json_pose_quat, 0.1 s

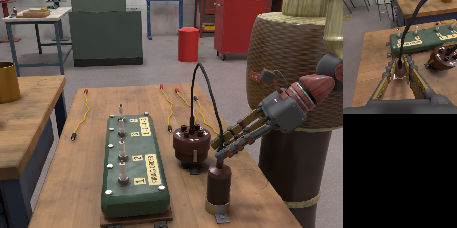R 489 342 159, 72 -27 -64, -35 -94 0, 24. Base. Camera 803 908 512, -30 -87 -39, -95 32 0
{"arm": {"position": [0.489, 0.342, 0.159], "rotation": [0.077, 0.890, -0.160, 0.420], "gripper": 0.024}, "base": [0.000, 0.000, 0.000]}

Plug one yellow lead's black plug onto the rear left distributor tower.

{"arm": {"position": [0.469, 0.342, 0.166], "rotation": [0.083, 0.892, -0.162, 0.414]}}
